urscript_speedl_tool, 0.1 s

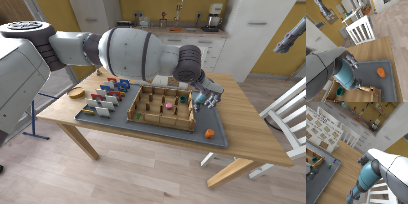R 450 111 346, 0 100 0, 21 0 98, 119, tips 21 -14 152, 30 130 154, 6 130 155. L 234 343 347, 7 100 5, -93 8 -36, 42, tips 21 -26 153, 30 -88 155, 6 -89 155. Base. Head 12 42. Camera 480, 0 67 74, 100 0 0

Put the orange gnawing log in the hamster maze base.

speedl(in_tool([0.000, 0.000, 0.000, 0.00, 0.00, 0.00]), a=5) # right
rq_move(0) # right
set_thumb([0.000, 0.000, 0.000]) # right
set_index([0.000, 0.000, 0.000]) # right
set_middle([0.000, 0.000, 0.000]) # right
speedl(in_tool([0.114, -0.008, 0.010, -0.05, 0.15, 0.67]), a=5) # left
rq_move(172) # left
set_thumb([-0.010, 0.069, 0.010]) # left
set_index([0.010, -0.039, 0.010]) # left
set_middle([0.000, -0.013, 0.010]) # left
set_base([0.000, 0.000, 0.00])
set_head([0.00, 0.00])
